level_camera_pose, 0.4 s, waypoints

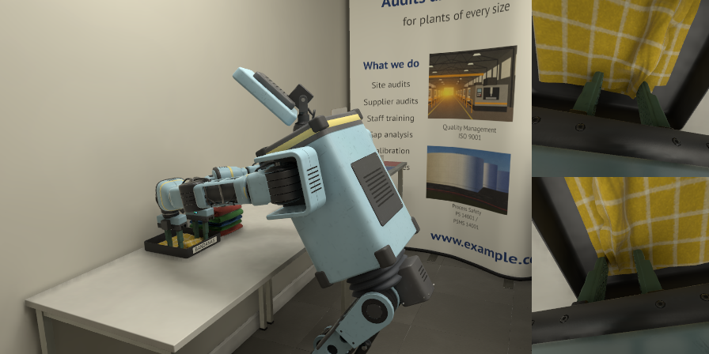R -288 589 1799, 0 100 -2, -87 2 49, 35. L -376 589 1708, 5 100 3, 86 -3 -51, 44. Base. Camera 616, -1 19 98, 100 4 0
R428647700500600498413502549035 L406647677505600503586497449044 B500500500

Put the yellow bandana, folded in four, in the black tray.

R428648699 L406648677505600503586497449044
